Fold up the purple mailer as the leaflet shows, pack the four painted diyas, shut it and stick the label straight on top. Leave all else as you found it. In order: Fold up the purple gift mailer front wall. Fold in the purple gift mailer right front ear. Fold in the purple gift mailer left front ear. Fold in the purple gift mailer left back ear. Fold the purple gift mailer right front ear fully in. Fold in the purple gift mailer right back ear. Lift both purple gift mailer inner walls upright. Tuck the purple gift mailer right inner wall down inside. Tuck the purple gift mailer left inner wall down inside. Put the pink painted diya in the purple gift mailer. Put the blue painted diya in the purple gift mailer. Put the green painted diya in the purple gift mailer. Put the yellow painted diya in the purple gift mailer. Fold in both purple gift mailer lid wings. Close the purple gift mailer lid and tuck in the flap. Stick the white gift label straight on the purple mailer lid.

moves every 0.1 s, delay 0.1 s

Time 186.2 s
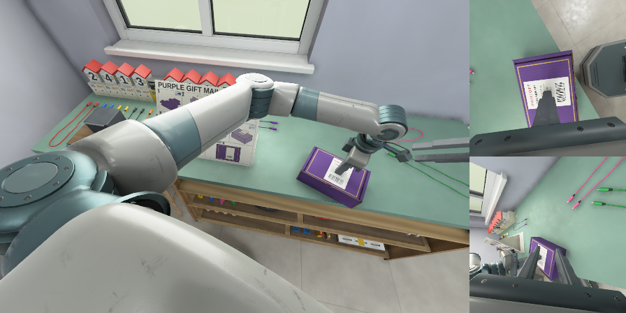C555 R644617337437567540556574464040e655568231 L595646335504600507444508418000e510574351 E531554

L488491484e496495504
L481491475
L480500474
L486509481
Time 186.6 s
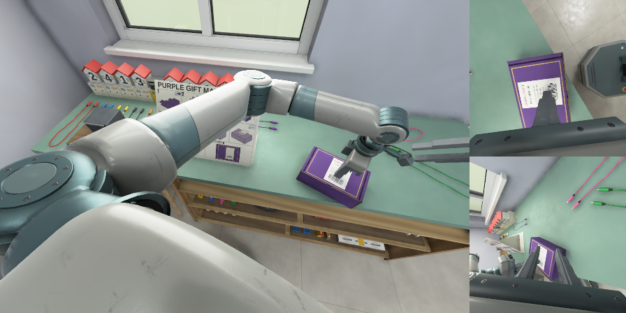C555 R644617337437567540556575464040e654568231 L591644329504600507443508418000e508573352 E531554

L493511491
hold
hold
hold
L498487499
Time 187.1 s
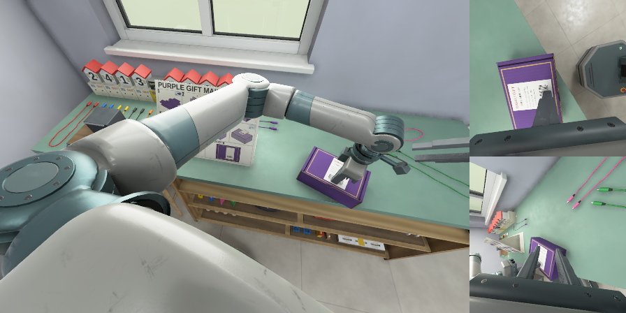C555 R644617337437567540556574464040e655568231 L589646326504600507444508418000e507575352 E531554

L497472500500500500510
L489458507500500500508
L478455514500500500514
L462461524
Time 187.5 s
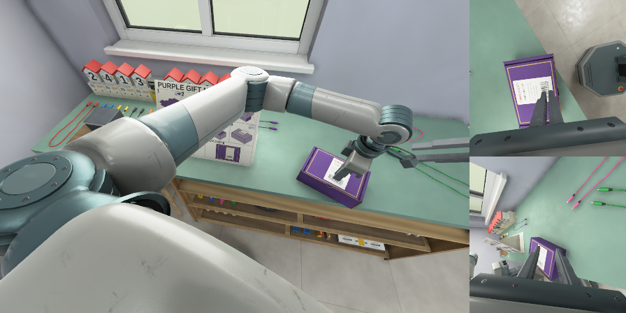C555 R644617337437567540556575464040e654568231 L587637327504600507443508418008e506571354 E531554

L452467532499500500510
L445473537e447484528
L444475538500500501510e444483526
L444477536500500501500
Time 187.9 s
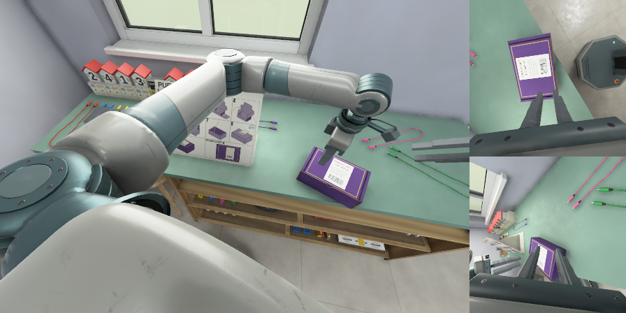C555 R644617337437567540556574464040e655568231 L572626338505600506443508418036e492565363 E531554

L448479534500500501504
L457483528
L468487521
L481492511
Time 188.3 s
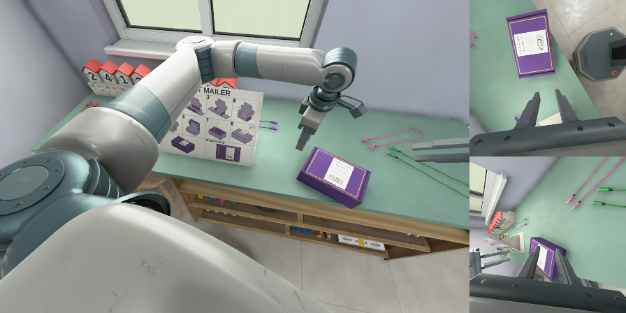C555 R644617337437567540556574464040e655568231 L555619349504600506443508418040e473560369 E531554

hold
L497498501
hold
hold
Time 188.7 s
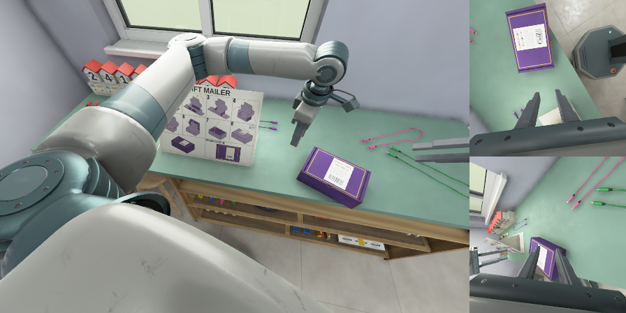C555 R644617337437567540556575464040e655568231 L552618351504600506443507418040e468559370 E531554

hold
hold
hold
hold
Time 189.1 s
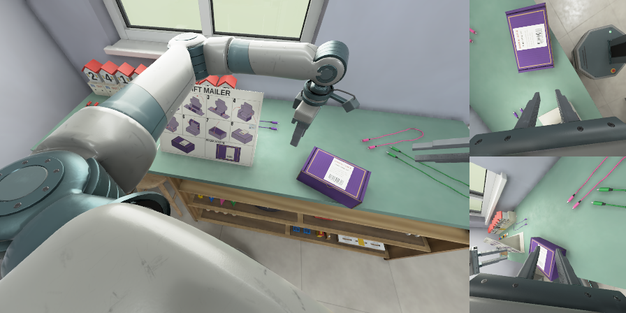C555 R644617337437567540556574464040e655568231 L552618351504600506443507418040e468559370 E531554

hold
hold
hold
hold
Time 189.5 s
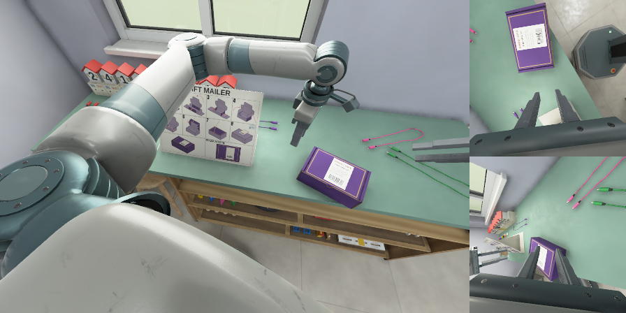C555 R644617337437567540556574464040e655568231 L552618351504600506443507418040e468559370 E531554

done
